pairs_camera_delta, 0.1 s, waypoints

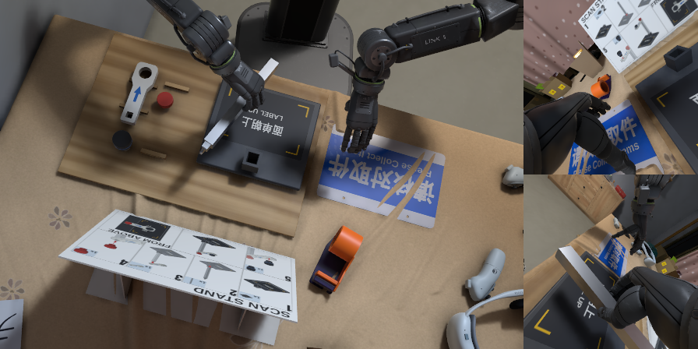R -34 -175 1150, -12 37 92, 92 40 -4, 15, tips 15 26 104, 14 54 105, 3 53 105, -10 51 102, -23 49 92. L 191 -104 1153, -9 30 95, 8 -95 31, 81, tips 13 10 103, 18 -89 104, 3 -90 105, -11 -90 102, -24 -88 86. Base. Camera 1164, 9 -30 -95

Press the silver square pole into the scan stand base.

R: position x=+9 y=+8 z=-54 rotation rx=-17.1 ry=-6.8 rz=-0.9 grip=-14 thumb thumb_x=-1 thumb_y=+32 thumb_z=-16 index index_x=+3 index_y=-22 index_z=-9 middle middle_x=+1 middle_y=-9 middle_z=-4 ring ring_x=+1 ring_y=-2 ring_z=-1 little little_x=+0 little_y=+0 little_z=+0 | L: position x=+1 y=+0 z=+0 rotation rx=-0.1 ry=-0.1 rz=+0.0 | base forward=+0 left=+0 turn_left=+0.0
